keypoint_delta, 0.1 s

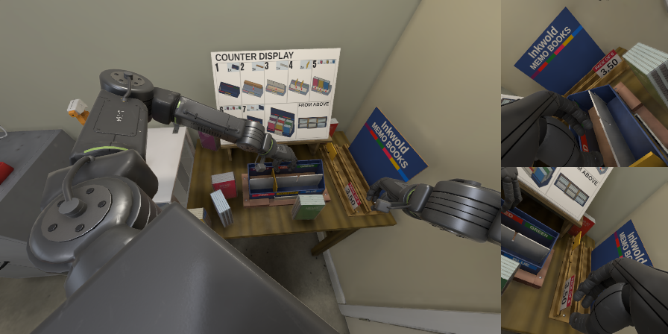R 320 418 199, 0 100 -1, 27 0 96, 13, tips 12 27 104, 20 51 105, 5 52 105, -8 33 55, -18 33 50. L 118 497 367, 11 99 5, -98 12 -17, 29, tips 12 -19 105, 20 -60 106, 5 -60 105, -8 -34 55, -18 -32 50. Base. Head 36 53. Camera 597, 0 80 60, 100 0 0

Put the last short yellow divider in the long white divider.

R501500500498501496500501504t500500500i501500500m500501501r500500499l500500500 L559482501482498526492501525t500502500i500498500m500498500r500500500l500500499 B500500500
